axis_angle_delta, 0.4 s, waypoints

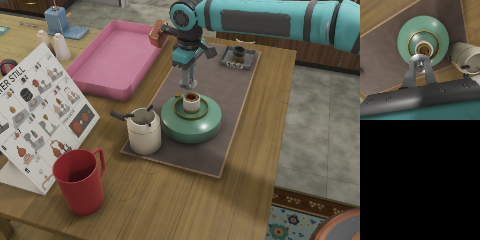R 754 268 177, 1 0 -100, -35 94 0, 20. Base. Camera 58 835 857, 58 -44 -69, -61 -79 -1

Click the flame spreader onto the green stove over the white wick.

position: -2.7 0.9 -1.0; rotation: 0.69 0.72 0.03 0.3; gripper: 0.9
base: 0.0 0.0 0.0
